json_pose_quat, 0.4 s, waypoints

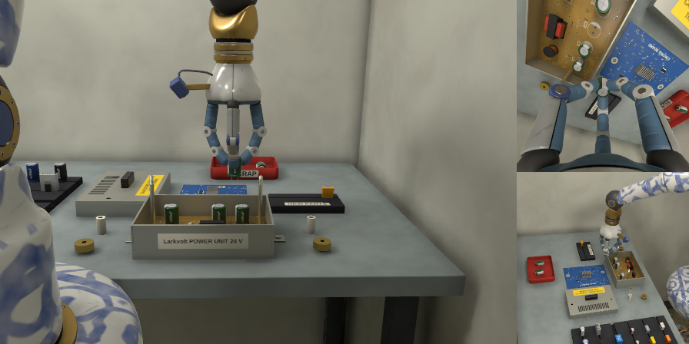R 507 -63 107, 1 0 -100, 96 29 1, 15, tips 0 -15 145, 13 7 146, -15 9 146. Base. Camera -151 -278 274, 93 25 -26, 26 -97 2
{"arm": {"position": [0.507, -0.063, 0.107], "rotation": [0.005, 0.596, 0.803, 0.001], "gripper": 0.015, "thumb": [0.000, -0.015, 0.145], "index": [0.013, 0.007, 0.146], "middle": [-0.015, 0.009, 0.146]}, "base": [0.000, 0.000, 0.000]}

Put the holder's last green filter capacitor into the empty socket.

{"arm": {"position": [0.446, -0.025, 0.099], "rotation": [0.001, 0.589, 0.808, 0.000], "thumb": [0.000, 0.009, 0.131], "index": [-0.017, -0.009, 0.123], "middle": [0.016, -0.009, 0.122]}}
